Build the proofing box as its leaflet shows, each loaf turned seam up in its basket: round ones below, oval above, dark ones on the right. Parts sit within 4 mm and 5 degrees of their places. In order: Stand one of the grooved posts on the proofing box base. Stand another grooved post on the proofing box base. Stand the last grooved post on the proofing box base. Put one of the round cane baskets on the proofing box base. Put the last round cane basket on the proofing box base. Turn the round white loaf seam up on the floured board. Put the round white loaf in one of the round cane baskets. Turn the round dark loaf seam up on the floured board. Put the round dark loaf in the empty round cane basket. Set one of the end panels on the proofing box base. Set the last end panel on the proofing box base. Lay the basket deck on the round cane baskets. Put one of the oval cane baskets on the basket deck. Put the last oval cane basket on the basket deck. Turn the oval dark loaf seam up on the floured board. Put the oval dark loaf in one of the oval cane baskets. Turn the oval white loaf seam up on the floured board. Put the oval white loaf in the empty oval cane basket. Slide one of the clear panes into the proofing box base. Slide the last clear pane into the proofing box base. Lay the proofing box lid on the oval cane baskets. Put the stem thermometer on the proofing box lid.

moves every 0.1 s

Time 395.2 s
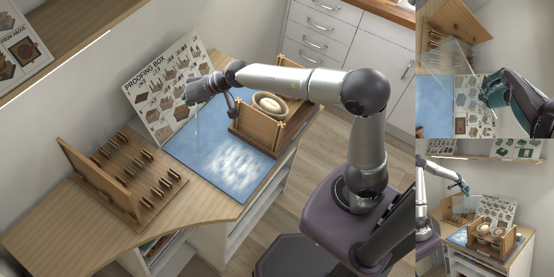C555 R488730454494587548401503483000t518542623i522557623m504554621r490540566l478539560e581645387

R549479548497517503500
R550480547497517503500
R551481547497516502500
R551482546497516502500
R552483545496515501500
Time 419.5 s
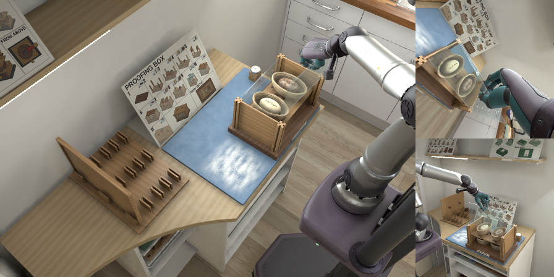C555 R586721483526592530415507553000t518543623i521558623m504555621r490540566l478539560e609642374

R501500499
hold
hold
hold
hold
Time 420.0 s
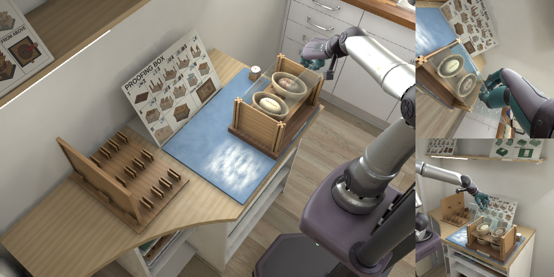C555 R586722483526592530415507553000t518543623i521558623m504555621r490540566l478539560e609642374

hold
R499499499
hold
hold
hold
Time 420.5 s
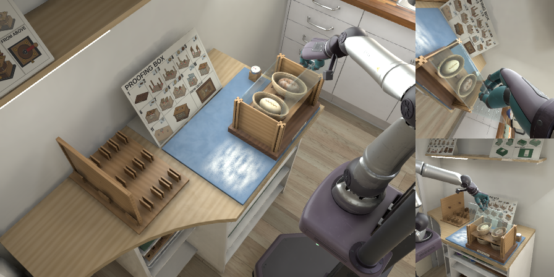C555 R585722483526592530415507553000t518543623i521558623m504555621r490540566l478539560e609642374

hold
R501501500500499500500
R501503500500498500500
R501504500500497500500
R501505500500496500500
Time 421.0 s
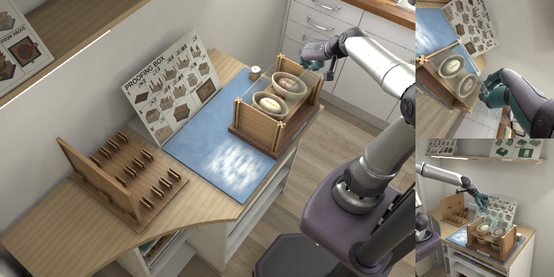C555 R585723483526592531414507551000t518543623i521558623m504555621r490540566l478539560e609641374

R501505499500496500500
R500505499500496501500
R501504499500496501500
R501504500500496500500
hold
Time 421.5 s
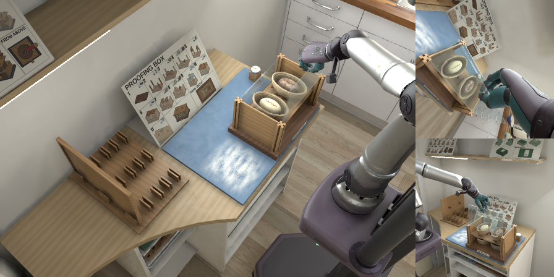C555 R585725483524592532411507546000t518543623i521558623m504555621r490540566l478539560e609641376

hold
hold
hold
hold
R501501499
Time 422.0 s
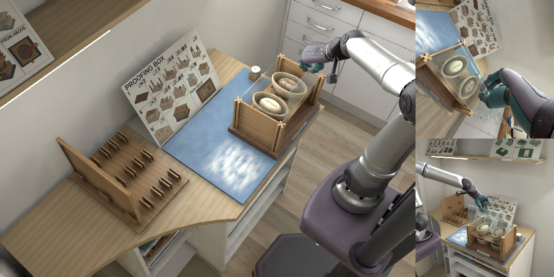C555 R585725483524592532411507545000t518543623i521558623m504555621r490540566l478539560e608641376

R501504499
R501506499
R500507499
R500507499
R500506499
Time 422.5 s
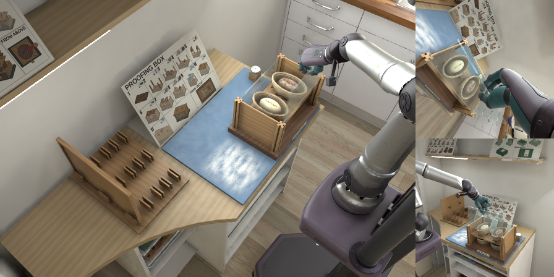C555 R585728483524592532411507545000t518543623i521558623m504555621r490540566l478539560e608641377

R501504499
hold
hold
hold
R501506501
R501514501500500501500
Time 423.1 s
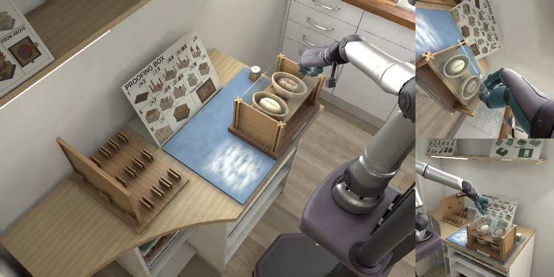C555 R585730483524592532411507545000t518543623i521558623m504555621r490540566l478539560e608641378

R501524502
R501531501
R501536500
R501540500
R501542499
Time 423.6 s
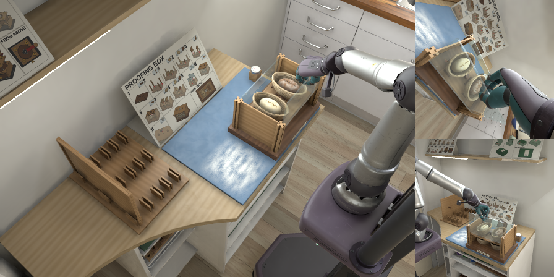C555 R585741484523592532411507545000t518543623i521558623m504555621r490540566l478539560e608641386

R501543499
R501544499e505505537
R501543499e509506539
R501538499e512507536
R501532499
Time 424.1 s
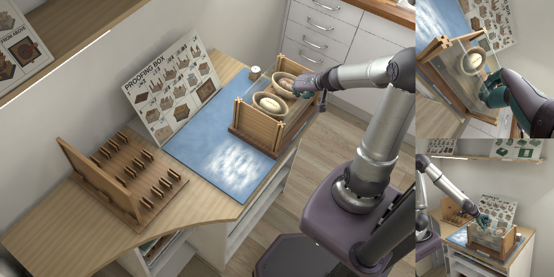C555 R585760484523592532411507545000t518543623i521558623m504555621r490540566l478539560e609643401

R501525499
R501519499500500500500
R500511499
R500505499
hold
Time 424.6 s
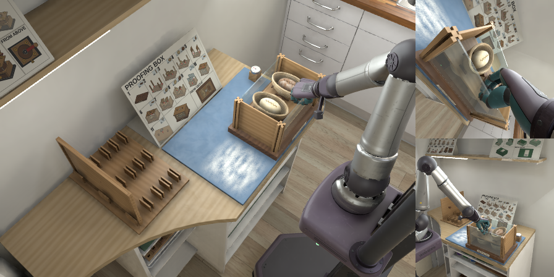C555 R585768484523592532411507545000t518543623i521558623m504555621r490540566l478539560e612645409

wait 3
R501501500t501509496i500495498m500497498
Rt501500500i500499500m500499500
Rt500498500i500502500m500502500
R501500500t500496500i500504500m500504500
R501494500i500504500m500504500
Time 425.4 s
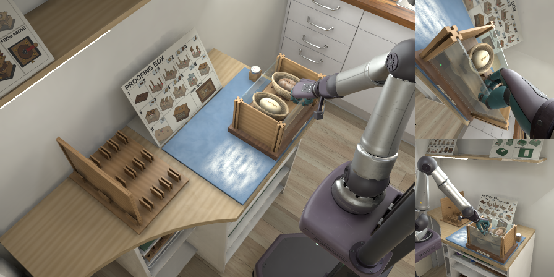C555 R585768484523592532411507545003t518540623i521560623m504556621r490540566l478539560e612645409

R501485499
R500477499t499493501i501502501m501502502
R500473499t498492501i501500502m501504503
R500474499t498492501i502501502m502504503
R501479500i501501501m501504502
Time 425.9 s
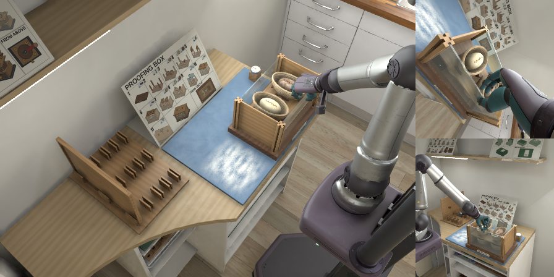C555 R585760484523592532411506545017t516531624i523564625m505563624r490540566l478539560e610643401

R501487499t499497500m501502501
hold
Rt499499500
Ri500501500m500501500
hold
hold
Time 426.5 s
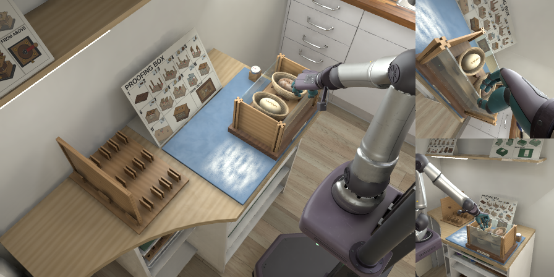C555 R585757484523592532411507545022t515528624i523565625m506565625r490540566l478539560e609642398

B500504500
B502515500
B504530499
B505544499
B506553499
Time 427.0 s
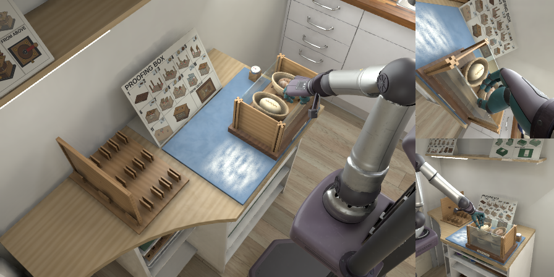C555 R577757477523592532411507545022t515528624i523565625m506566625r490540566l478539560e600642390

B506556499
R501499501 B506554499
B505547499
B504536499
B503522500
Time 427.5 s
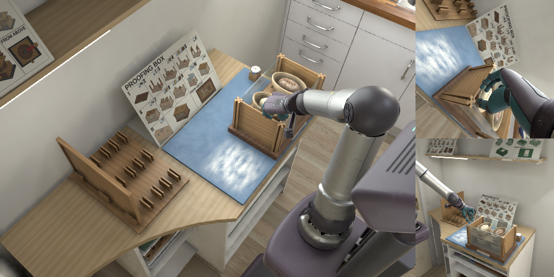C555 R556757457523592532411507546022t515528624i523565625m506566625r490540566l478539560e580642372

hold
hold
hold
hold
hold
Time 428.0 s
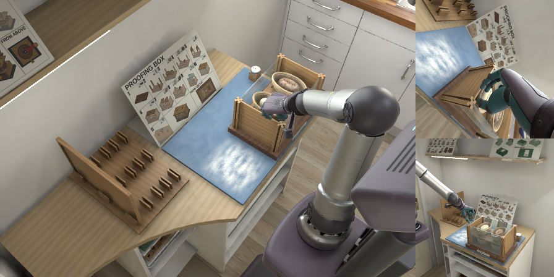C555 R556757458523592532411507546022t515528624i523565625m506566625r490540566l478539560e579642371

hold
hold
hold
R491495497500497502500t500493500i500507500m500507500
R480490493501493505500
R464484489501489508500
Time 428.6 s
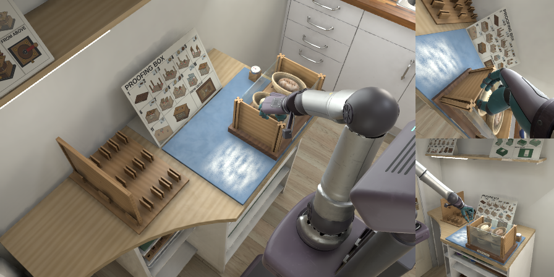C555 R553755457520592532410505543032t515523624i523571625m506571625r490540566l478539560e579642370

R452482486501485510500
R441483485502483511500
R434488486503482510500
R431494487504482509500
R430499488505482507500
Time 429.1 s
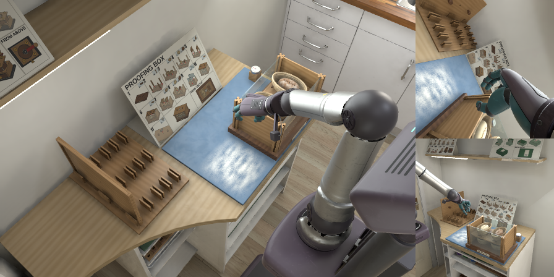C555 R529750451500593537403491521036t515521624i523572625m506573625r490540566l478539560e578642369

R430503490505482506500
R429506491506483505500
R429508491506483505500
R429509492506483504500e488514543
R430510491506483503500
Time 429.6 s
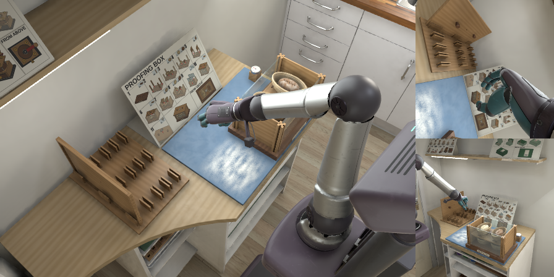C555 R499752447484589542401484496036t515521624i523572625m506573625r490540566l478539560e574645383

R430509491506484502500
R429507490505484501500
R429504488504484500500
R429501486502484498500
R429497484501484497500
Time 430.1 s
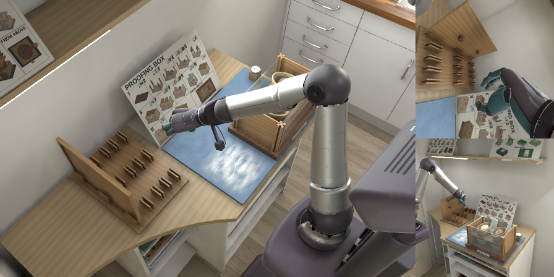C555 R469755442473586543405484472036t515521624i523572625m506573625r490540566l478539560e563653397

R430492482499484495500
R431488479498484492500
R433482476496485488500
R435478472494485485500
R437476469493485484500
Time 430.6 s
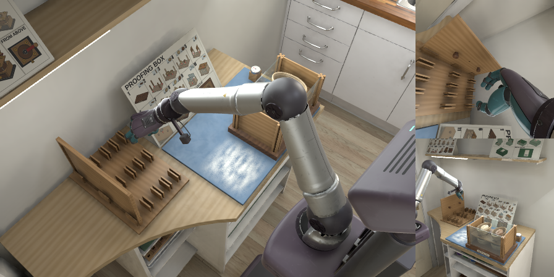C555 R443752434474590535412492454036t515521624i523572625m506573625r490540566l478539560e539658391

R439478466492484485500
R441482463492483487500
R443487460491481489500
R448494457491480492500
R455501459492481495500
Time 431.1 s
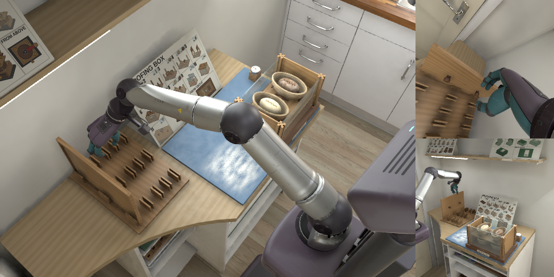C555 R416745416487598518427503431036t515521624i523572625m506573625r490540566l478539560e516675387

R467508468494485498500
R479511479495490499500
R490509490497494500500
R496505496
hold
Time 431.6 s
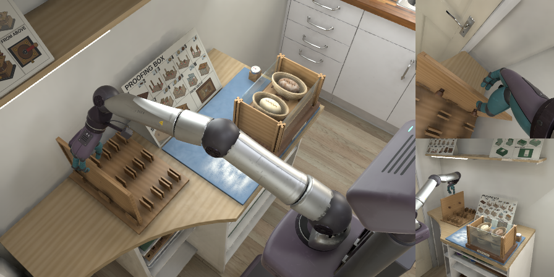C555 R406748407488599509438500421036t515521624i523572625m506573625r490540566l478539560e507690389

hold
hold
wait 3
R503498500
hold
hold
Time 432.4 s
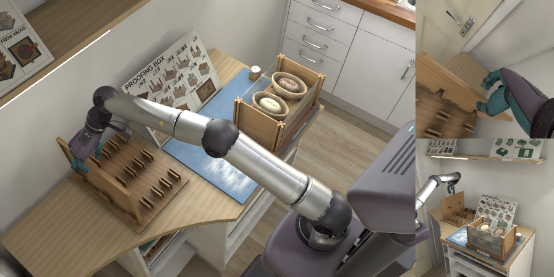C555 R406748407488599509439500421036t515521624i523572625m506573625r490540566l478539560e507690389

hold
hold
R502508502
R501516503
R500522504
R499520503
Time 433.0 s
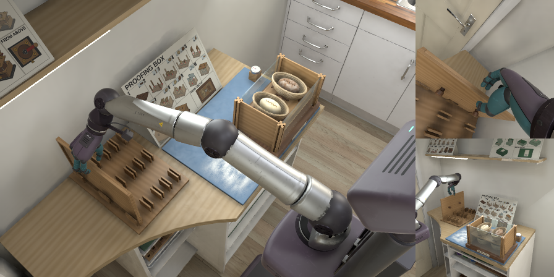C555 R406752408488599509439500421036t515521624i523572625m506573625r490540566l478539560e506692389

R500514502
hold
hold
hold
hold
Rt501515501i498494501m498493502
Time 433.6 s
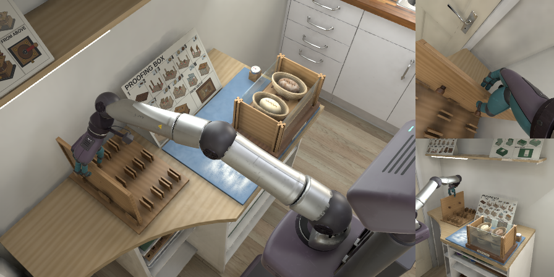C555 R405756408488599509439500421036t515521624i523572625m506573625r490540566l478539560e505694390

Rt502519499i498486497m498487495
Rt502521497i499486496m499486495
Rt503519495i499486495m500487494
Rt503521493i499488496m500488494
Rt504527489i499488495m500488493
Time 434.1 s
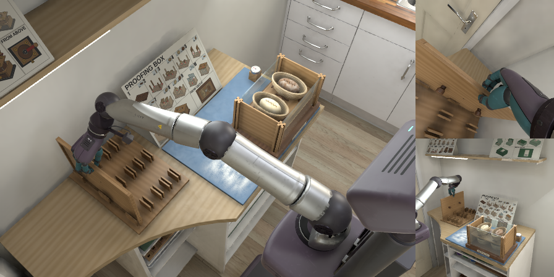C555 R405756408488599509439500421007t517538624i521558622m504561622r490540566l478539560e505694390

Rt503528488i499488494
Rt503529487
Ri499488495
Rt503527488m501487493
hold
hold
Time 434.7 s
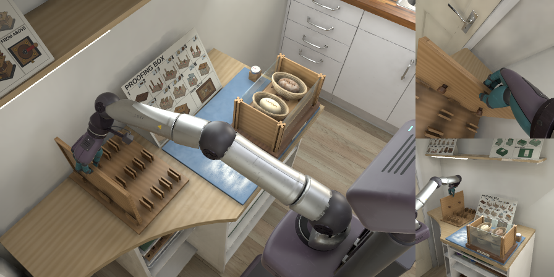C555 R406757408488599510439500421001t516543623i521558622m503559621r490540566l478539560e505694390

hold
hold
R502496499
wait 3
R501497500
hold
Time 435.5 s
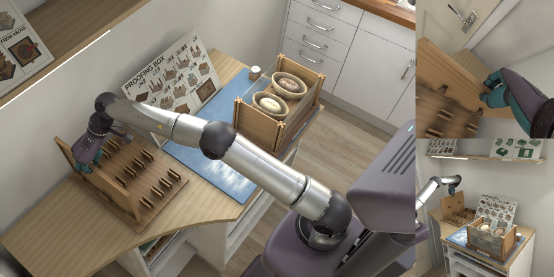C555 R406756408488599510439500421001t516542623i521558622m503559621r490540566l478539560e505694389

hold
R502495500
R502491499
R504484498
R506478496
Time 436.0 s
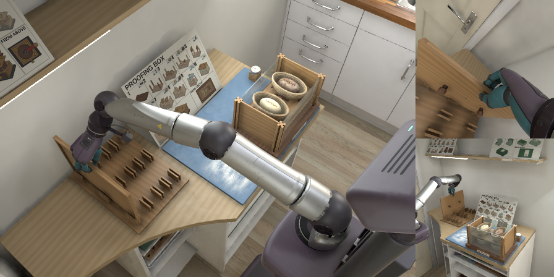C555 R405754408488599510439500421001t516542623i521558622m503559621r490540566l478539560e505693389

R508471495
R508468494
R508469494
R507474495
R506482497
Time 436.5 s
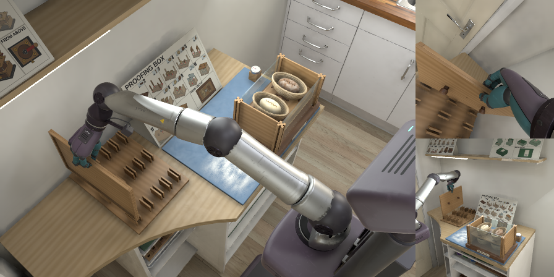C555 R408743406488599510439500421001t516542623i521558622m503558621r490540566l478539560e508686387

hold
R503495500
hold
hold
hold
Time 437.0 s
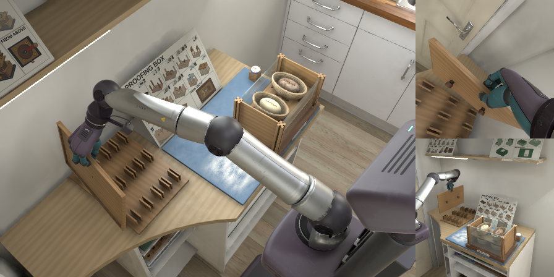C555 R408741406488599509439500421000t517542624i521558622m503556619r490540566l478539560e509685387

hold
hold
hold
hold
R503499500
